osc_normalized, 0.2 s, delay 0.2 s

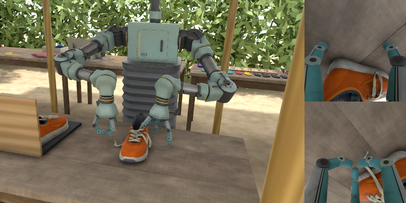R 492 -132 44, 0 1 -100, -21 98 1, 14, tips 0 -15 132, 13 8 133, -13 7 132. L 419 69 26, 10 -15 -98, 47 88 -8, 142, tips 0 82 146, 71 -41 146, -71 -41 147. Base. Camera 1448 171 535, -94 -11 -32, -13 99 5

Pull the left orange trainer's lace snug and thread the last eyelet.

[-0.001, 0.015, -0.001, 0.007, 0.003, -0.023, 0.79, 0.000, 0.000, 0.000, 0.000, 0.000, 0.000, 0.000, 0.000, 0.000, 0.000, 0.002, 0.000, 0.000, 0.000, 0.000, -1.00, 0.000, 0.000, 0.000, 0.000, 0.000, 0.000, 0.000, 0.000, 0.000, 0.000, 0.000, 0.000]
